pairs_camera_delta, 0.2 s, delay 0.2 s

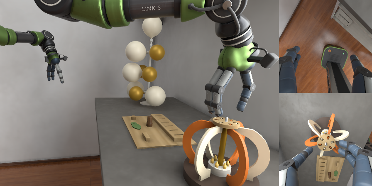R 212 32 442, -6 97 23, -90 4 -42, 67, tips 0 -42 145, 12 43 147, -12 40 147. L -476 -78 1068, 4 97 25, 73 15 -67, 126, tips 0 75 145, 12 -74 147, -12 -74 147. Camera 1098, 5 -98 -19

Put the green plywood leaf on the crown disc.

R: position x=+0 y=-10 z=-2 rotation rx=+0.0 ry=+0.0 rz=+0.1 grip=-1 thumb thumb_x=+0 thumb_y=+0 thumb_z=+0 index index_x=+0 index_y=-2 index_z=+0 middle middle_x=+0 middle_y=+0 middle_z=+0 | L: position x=+0 y=+0 z=+0 rotation rx=-0.1 ry=+0.1 rz=+0.0
